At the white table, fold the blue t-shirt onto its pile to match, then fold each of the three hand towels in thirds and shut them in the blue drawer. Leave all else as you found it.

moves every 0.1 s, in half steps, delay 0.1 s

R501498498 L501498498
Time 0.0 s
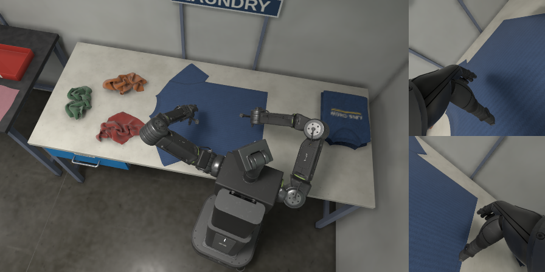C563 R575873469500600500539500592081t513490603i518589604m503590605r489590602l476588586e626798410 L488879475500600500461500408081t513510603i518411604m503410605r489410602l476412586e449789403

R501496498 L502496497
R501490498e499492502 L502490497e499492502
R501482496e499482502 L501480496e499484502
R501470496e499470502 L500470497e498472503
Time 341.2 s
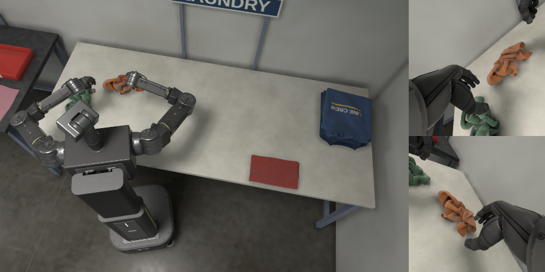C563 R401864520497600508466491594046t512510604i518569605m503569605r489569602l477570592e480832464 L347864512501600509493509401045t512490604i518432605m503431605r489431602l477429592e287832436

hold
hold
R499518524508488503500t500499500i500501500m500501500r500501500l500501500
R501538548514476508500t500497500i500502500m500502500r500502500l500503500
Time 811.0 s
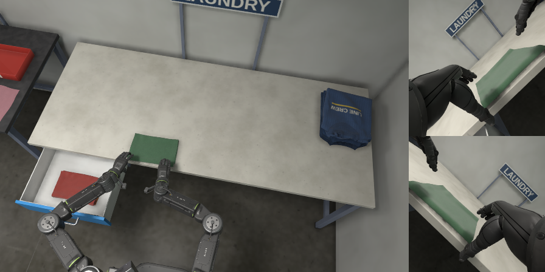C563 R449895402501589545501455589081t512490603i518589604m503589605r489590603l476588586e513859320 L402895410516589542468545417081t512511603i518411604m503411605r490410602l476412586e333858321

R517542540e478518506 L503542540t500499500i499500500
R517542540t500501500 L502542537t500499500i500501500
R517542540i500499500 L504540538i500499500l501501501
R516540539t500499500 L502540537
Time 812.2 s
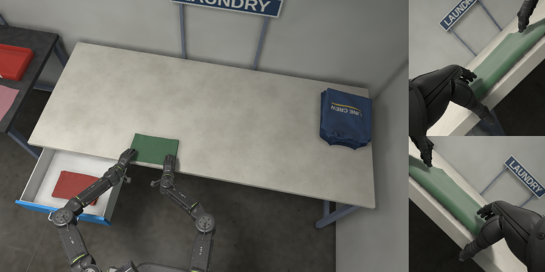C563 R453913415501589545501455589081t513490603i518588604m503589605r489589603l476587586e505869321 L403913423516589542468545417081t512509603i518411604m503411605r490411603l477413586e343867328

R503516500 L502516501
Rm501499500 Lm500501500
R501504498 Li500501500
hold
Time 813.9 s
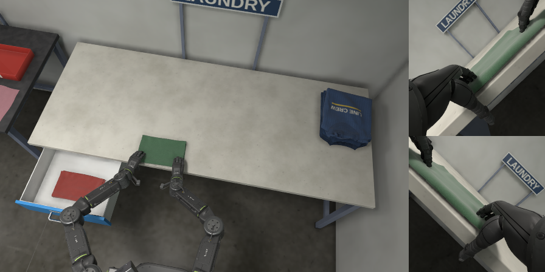C563 R467916413501589546501453589081t513490603i518585605m504588605r490589602l476587586e517870317 L416916421516589543469546417081t512509603i518412604m503412605r490410602l477413586e350872331

R548504489i499493501 L547502487500500500500i500506502
R548504489i499492502m499499500e534496485 L547502487i500507502
R548504489i498491502e535492484 L548502489i500507502
R548504489m499500500e531494486 L547502487i500508501
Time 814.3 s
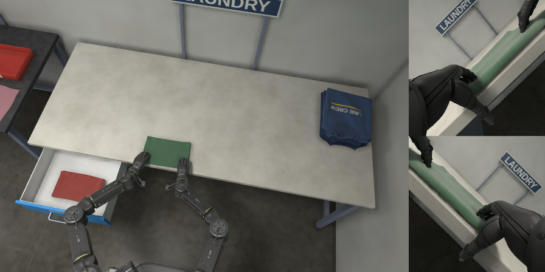C563 R473916412501588547501453588081t513490603i518584605m504587605r490589602l476587586e522870315 L423916420517588544469547417081t512509603i518414605m504412605r490410602l477413586e353874332

R548504489499502502500e530498483 L548502489i500508501
R550504490m500501500e530496483 L547504487i500507501
R548504489 L547504487i500507502m500499500
R550506490 L546504489500500500500i500508502e532504511
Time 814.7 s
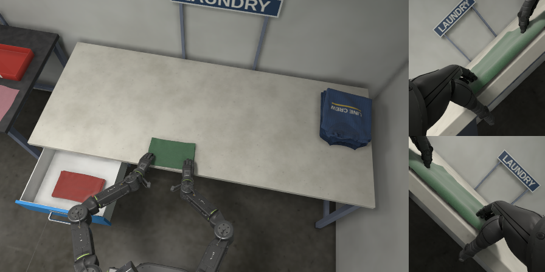C563 R480916410500588547501453588081t513490603i517582606m503587605r490589602l476587586e527869312 L430916418517588544469547417081t512510603i517417605m504413606r490411602l477413586e357875333

R548504489m500501500 L546504489i500509502m499499500
R547506487503502500500t500501500i499491501m500500501 L544506488503500500500t500499501i500509502m499501500r500501500l499500500
R542510484508500499500m500500501 L541508486508500499500
R538512483516500499500t500503501i500495501m500497500r500496500l500497502 L535510484514500495500t500499501i500501501r500502500
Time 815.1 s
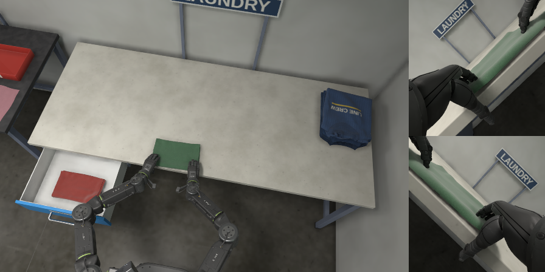C563 R487916409500588548501452588081t513490603i518582606m503588605r490589602l476587586e532868309 L437916417517588545469548418081t512509603i517418606m503412606r490411602l477414587e361876335

R533514482518500499500t500501500i500503500m500499499r500498500l500498501 L532514481518500493500i501500500
R526512482522502501500t500502501i499502500m500498499l500498502 L526514482520500493500t500499501i501500500r500504500l500502501
R516512482524502501500l501498501 L519512482522502491500i501499500m500502500r500502500l501500500
R506510482526502499500t500502500m500496500r500498500l500499501 L508510483524502491500t500498501m500499500r500503500l500501500
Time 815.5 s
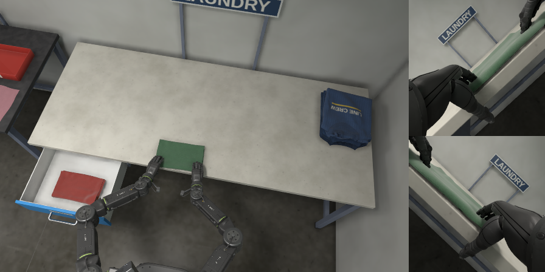C563 R492917406501583556501444583081t513492604i518586605m503588605r490587602l476585587e536873305 L442917415520583552471556422081t512508604i517415605m503412605r490413602l476415588e363882333

R499510482528500499500t500501500 L500510483526502489500t500490502i500505501m500502500r500505500l500502501
R497510480528500499500t500502500i500499500m500498500r500495500 L498510483526500489500t500500501i500502500r500502500l499500500
R497510480528500499500t500508502i500496501m500496501r500494500l500496502e499542482 L498512483526500489500t500497500i500502500m500501500r500503500l500501501e499546474
R496508485524500501500t500501500i500498500m500497500r500499500l500499500 L498510486522500491500t500485501i500509502m500505500r500503500l500501501e502536481
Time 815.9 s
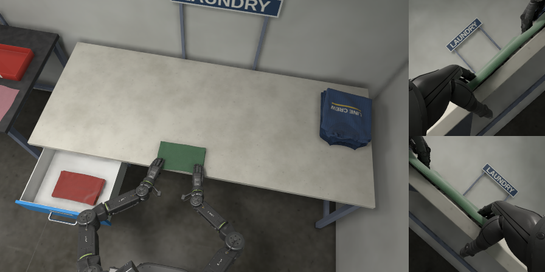C563 R493918404501572569501431572079t513495604i517586605m503586605r490584602l476584588e538882300 L443918412525573564474569432076t513503605i517415605m503413605r490416602l476417588e362891329

R496506489i500497500m500498500 L499506492516500495500t500501500i500503501m500501500r500501500l501500500
Rm500498500l500502499 L499504494t500506499i500501500m500503500r500499500l500499499
hold
Ri500497501
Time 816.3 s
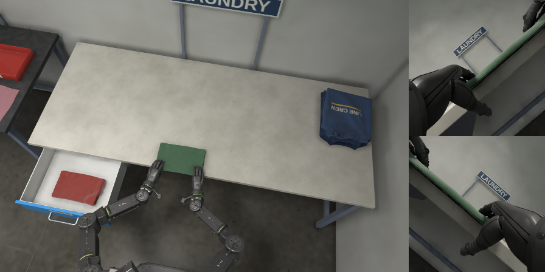C563 R492919403501566575501425566077t513496605i518585605m503585605r490585602l477581589e538885299 L443919412527566570476575438073t512501606i517415605m503414605r490416602l477417588e362894327

Rm501497501 Lm500503500
Ri500495501m501495501r499498500l500501500 Li500503500r500502500
R499502494508500499500 L499502494507500498500t500495501i500504501m500502500r500506500l499501501
R497504490516500499500t500502500r500497500l500499500 L499504492515500494500t500499499m500503500r500502500l499498499
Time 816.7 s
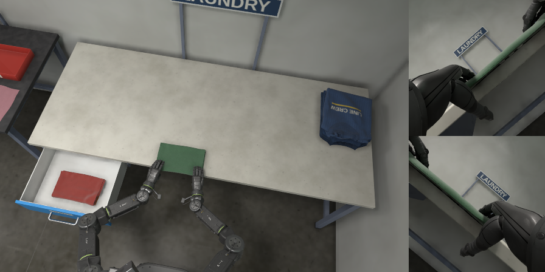C563 R492919403501566575501425566076t513495604i518584605m503584605r489584602l477583589e538885299 L443919411527566570476575439076t512504605i517416605m503415605r490416602l477419589e362894327

R495508486523500500500t500506501m500499500r500494500l500496502 L498506489522500491500t500496501i500505501m500502500r500505500l500501501
R495506486526500499500t500502500m500498500r500498500l500501500 L500506487523500490500t500488501i500510501m500505500r500505500l500502501
R496508485527500500500t500505501i500496501r500495500l500498501 L498506486524500491500t500499500i500501500m500501500r500502500l500501500
R496506485528500499500t500511501i500492501m500496500l500497501 L498508486526500489500t500492500i500504501m500503501r500503501l500501500
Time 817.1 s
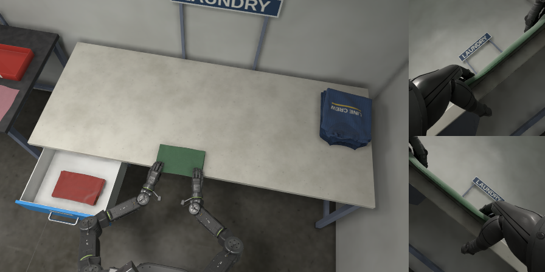C563 R492919401501557582501418557071t513499605i518583605m503583605r489582602l477582589e537889297 L443919410529557577480582447064t513496606i517419605m503418605r490420601l477421590e363898324

R495506484528500499500t499500500i500499500m500499500r500498500l500499501 L498510486526500489500t500506499i500501500r500500501l500498499
R495508484527500500500t500507500i500495501m500497500r500497501l500499500 L498508486526500489500t500499500i500504501m500503500r500505500l500501500
R494508485527500500500t500495499i500498500r500499501l500502499e482520501 L500506487526500489500t501489500i500510501m500506500r500505500
R495506486526500499500t500504500i499495501r500496500l500499500 L500506487524500491500t500503499i500501500m500499500r500502500l499497499
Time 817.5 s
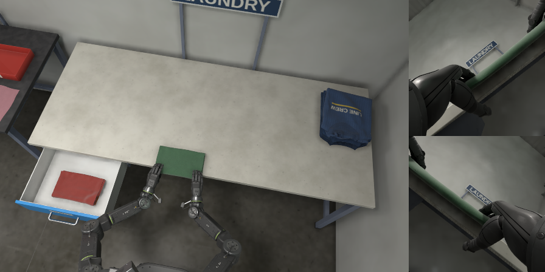C563 R491920399502544590501410544063t513506605i518581606m503582605r489580602l477578590e535893295 L443920409532544584484590459065t513496606i517419606m503419605r490420602l478424591e364903321

R496504489520500500500t501515499i499489501m500493500r500495500l500498501 L500506490518500493500t500493500i500506501m500503500r500503500l499498499
Rt500498500i500499500m500499500r500498500l500501500 Lt500509499i500500499m500501500r500499500l499495498
R498502496t500491499i500500499m500499500r500501500l500502499 Li500501499m500503499
Lm500502500
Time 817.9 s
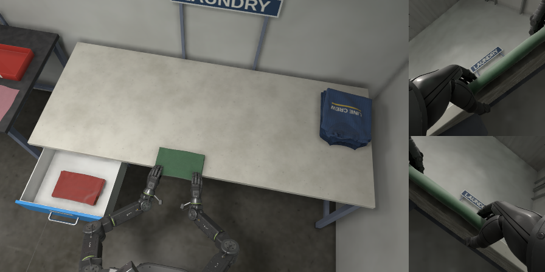C563 R491920398502534594501406534058t513509605i518579606m503580605r489578602l477579590e533895296 L443920407534535588488594468062t513495605i517421605m503420605r490420602l477421590e366905320

Rm500498500 Li501502500r500501500l501500500
Lm500503500l500501500
Ri500498500 Lr500502501l500501500
R500500500t500498500i500499500r501500501l499504499 L500500500503500500500t500501500i500501501m500502500r500501501l500499500
R498500509508500499500i500499501 L505500506510500497500
R497502518518500499500t500501500i500497501m500497500r500498500l500501499 L510502513518500493500t500499500i500503501m500503500r500502500l500501501
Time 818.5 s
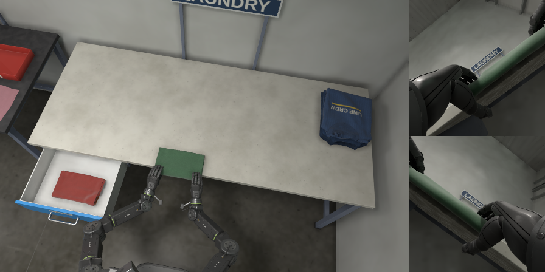C563 R491920398502534594501406534068t513500604i518580605m503580605r489580602l477578591e533896296 L443920407534534588488594468067t513500605i518420605m503420605r490420602l477420590e366905320

R499502522526500499500r500497500 L510502517523500490500t500494500i500505500m500502500r500507500l500506502
R498500519528500499500t500503500m500497500r500499500l500497501 L507498518526500489500t500499500i500501500r500501500l500501500
R500496513523500500500t500504500m500499500r500494500l500496502 L503496512520500493500t500498500i500501500r500504500l500503501
R501494506t500513500i500494500m500496500 L502494507t500488500i500507501m500505500r500505500l500503501
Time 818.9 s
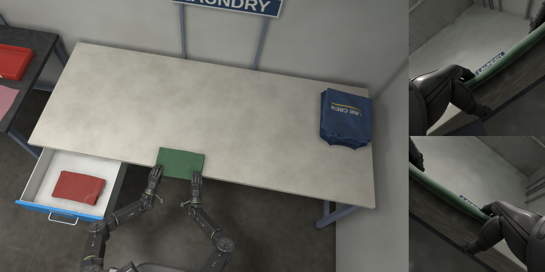C563 R491920401502523597500403523065t513501604i518579605m503578605r490579602l477578590e527898298 L444920410535523591492597479063t513497605i518422605m503421605r490423602l477424591e372906321

R502490501t500504500i500496500m500495500r500497500 L502492501t500496500i500505500r500504500l500502501
R500490497t500503500i500496500m500495500r500495500l500497500 L498490499t500497500m500505500r500505500l500503500
R500490497i500495500m500495500l500497500 L498490496i500503499m500505500
R499490494t500503500m500495500r500495500l500496500 L498490493t500497500i500505500m500505500r500505500l500504500
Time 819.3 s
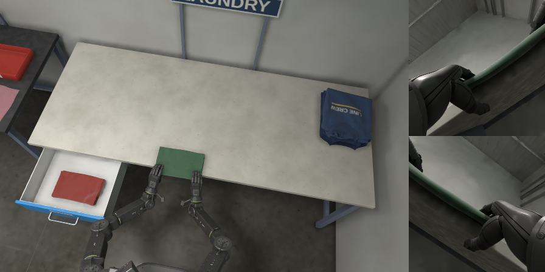C563 R491919402502517599500401517054t513508605i518575605m503574605r490575602l477574592e525898299 L444919411535517592494598484054t513492605i518426605m503425605r489426602l477426592e375905322

R497490490i500495500m500495500r500495500 L497490490i500505500m500505500r500505500l500503500
R497488488t500504500i500495500m500495500r500495500l500496500 L498488489t500496499m500501500r500505500l500504500
R497488488t500503500i500495500m500495500r500495500 L498488489t501485498i500509500m500504500r500505500l500504500
R498486489t500504500i500495500m500495500r500495500l500496500 L498486489t500498500i500504500m500504500l500504500
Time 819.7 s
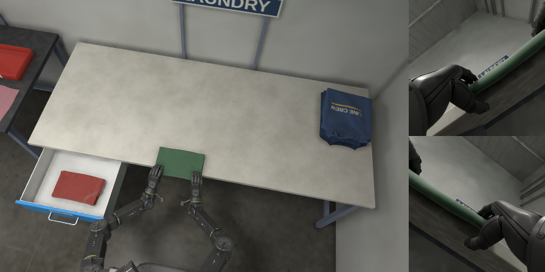C563 R491918401502517598501401517046t513511605i518569605m503569605r490569602l477569592e527898299 L444918410535518592494598484046t513489605i518430605m503430605r489431602l477431592e373905322

R499486492t500504500i500495500m500495500r500496500l500497500 L497486490t499499500i500505500m500505500r500504500l500503500
R500486493t500505500m500499500r500495500l500495500 L498486493t499500501i500505500m500505500r500505500l500504500
R499486494t501517497i500491499m500496499r500494500l500495500 L499486494m500505500r500505500
R501486496t502528491i499485496m500492498r500495500l500495500 L499486494t500496500m500501500r500505500l500505500
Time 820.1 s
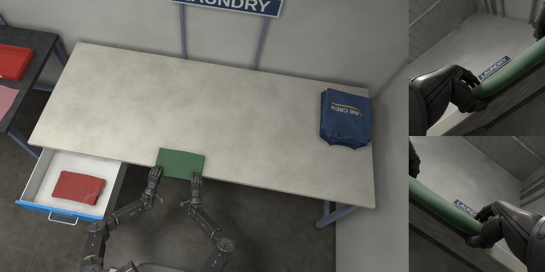C563 R490916400502517598500401517036t513516605i518564605m503564605r490564602l477564592e528897298 L444916409535518592493598484035t513484604i518437605m503435605r489436603l477435592e371905321

R498488496t503529488i499483495m500489497r500495500l500496500 L499488494t501483496i499509498m500505499r500506500l500506500
R498490496t502521491i500486496m500490498r500494500l500495500 L498488496t503472490i499515496m500509498r500505500
R499490494i500487497m500493499r500495500l500495500 L498490496t503471488i499517495m500510497r500504500l500504500
R499490494t501516493i500486496m501493499r500495500l500495500 L498490496i500514496m500508498r500504499l500504500
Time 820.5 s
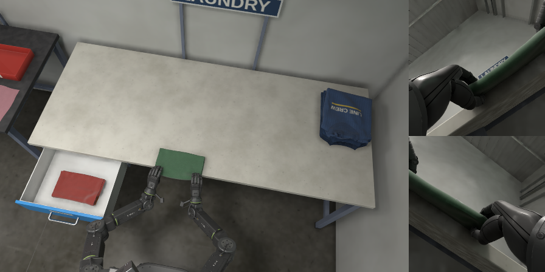C563 R490914399502517599501401517007t515535600i517555604m503556603r490557602l477558592e529897297 L444914408535518592494598484014t514470602i517445604m503441605r489443603l477442592e370905321

R499490494t501517491i499485495m501492498r500495500l500496500 L499490494i500514496m500506499r500504500l500504500
R499492494t501518491i499484495m500492498l500496500 L498490493t501483492m500507499r500504500l500504500e496492505
R499494494t501519491r500497499 L498494493t501482491i500516495r500504500l500503500
R500496493m500492497r500497499l500498500 Lt502481490i500516494m501507497r500504500l500503500
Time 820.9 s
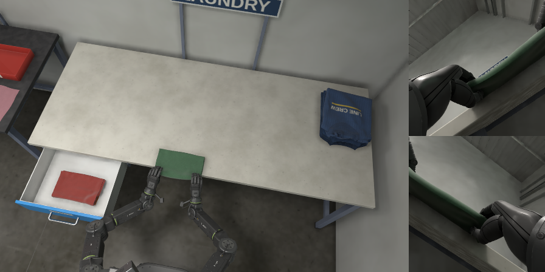C563 R490913399502517599501401517006t515535601i517554604m503553604r490552603l477553592e530896297 L444913407535517592494598484004t515464601i517447604m503446604r489448602l477447592e369905321

Rt502520490i500483494m501491497r500496499l500498500 Lt501481490i499517494m501508497l500503500
Rl500498500 L500498497t501480490r500503500
Rt502521489i500482494 Li499517494
Rm500491497r500497500l500499500 Li500518493m500508497l500501500
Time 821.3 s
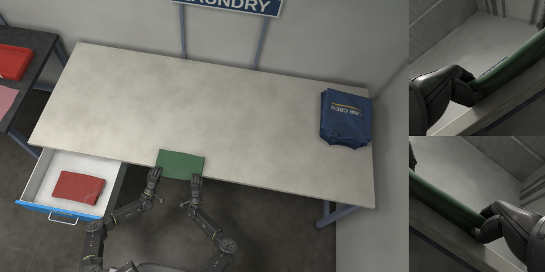C563 R490912398502517599500401517005t515535601i517553605m503552605r489550603l477550592e531896297 L444912407535517592494598484004t515464601i517447605m503447605r489452603l477450592e368904322

Ri500482493l500499500 Lt502479489m500509497r500502499l500502500
Rt502523488i500482493m501490496r500496499l500498500 Li499519493
Ri499481493m501490496
Lt501478488m501509496r500502500
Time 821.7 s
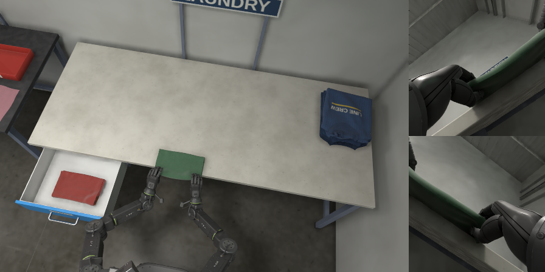C563 R490912398502517599500401517005t515535602i518553605m503552605r489549603l477548592e531896297 L443912407535517592494598484003t516464602i519448605m503448605r489453602l477452592e368904322

Rr500496499 Lm501509496l500501500
Rt502524488l500499500 Li497519492
Ri501481492
Rm501490496
Rt503524487r501496499 L498500499
hold
Ri501480492m500489495
L497498498
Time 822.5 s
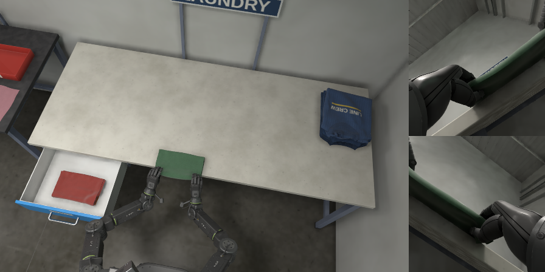C563 R490912398502517599500401517004t514535602i515553606m504551606r489548603l477546592e531896297 L444912407535517592494598484003t516464602i518448606m503448605r489454602l477453592e368904322

hold
Rt503525487l500499500
Lm501509496
R500490500494500501500 L499492502496500502500
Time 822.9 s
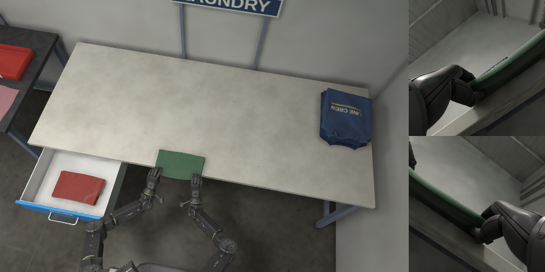C563 R490912398502517599500401517004t514535602i513552605m502551606r489547603l477546592e531896297 L443912407535517592494598484003t516464602i518448606m503448605r489454603l477453592e368904321

R500476503484500501500 L499478504485500506500
R502460504472500501500t503525486 L499462504476500509500
R501450506466500502500 L501450506469500512500
R502448507464500501500r500497499e538454499 L501446506466500512500m500509496
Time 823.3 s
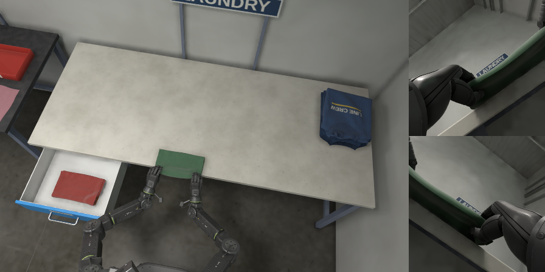C563 R490909399502526596501404526004t514535603i513552605m502551606r489547603l477545592e533894296 L443909408534526590491597476003t516464602i518448606m504448605r489454602l477453592e366903322

R502448507466500502500 L501446506468500513500
R502452507467500500500 L502450507469500512500
R501452506467500500500 L502452507470502513500r500501500
R502454507467498500500 L502452507472502511500t501477487
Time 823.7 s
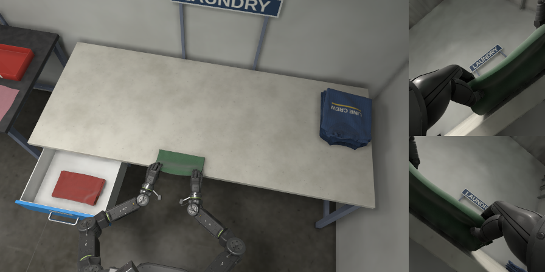C563 R491902400502544590501410544004t514534603i513552605m502550605r489546603l477545592e539887296 L444902409531544584485590459003t516464602i518448606m503449605r489454602l477453592e362899323

R501454508467498500500 L502452507470502513500
R501454508469500502500 L502452507470500513500
R500454507469500502500 L501454508470500513500e494428535
R501454508469500502500t502526486 L501454508470500513500
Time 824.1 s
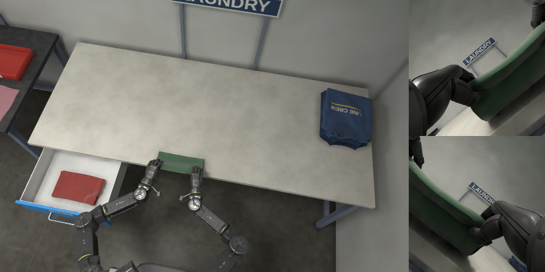C563 R491895402501560580501420560004t515534603i513551605m502550605r489545603l477545592e542877298 L444895411528561575478580444003t516464602i518448606m503449605r489455602l477453592e359888329

R501452508467500500500 L501454508469500512500
R503452510467500500500e499428522 L503452510469500512500
R502450511467500500500e496424522 L502452511469500512500t501476487i498519492
R502452511469500502500e490428523 L502450511472500511500
